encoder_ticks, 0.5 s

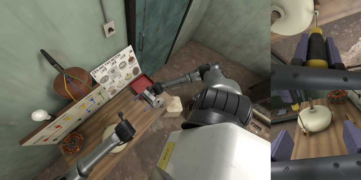R joints -17 62 -33 106 -20 46 -133, 277 -253 1000, 26 96 -9, 96 -26 0, 94. L joints 51 9 -96 118 -130 98 63, 248 -55 1016, 0 1 -100, -71 -70 0, 29. Torso joints 546. Base. Camera 193 -52 1674, 23 -37 -90, -85 -53 0
1855,2750,1677,3258,1826,2567,536,94,2627,2146,955,3388,574,3165,2765,29,546,0,0,2048

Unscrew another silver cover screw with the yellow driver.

1855,2750,1677,3258,1826,2568,536,94,2587,2151,989,3386,542,3191,3447,0,546,0,0,2048
